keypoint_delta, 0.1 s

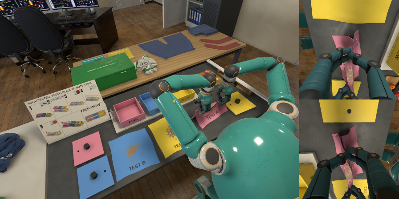R 402 751 683, 0 100 -1, 42 -1 -91, 0, tips 0 -4 142, 12 4 144, -12 5 144. L 263 750 618, 0 100 0, -42 0 91, 0, tips 0 5 143, 12 -3 144, -12 -6 145. Base. Camera 850, -6 71 70, 100 9 0

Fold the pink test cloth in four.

R500480500500500500500500500t500526481i500479487m500478487 L500480500500500500500500500t500471479i500521487m500524486
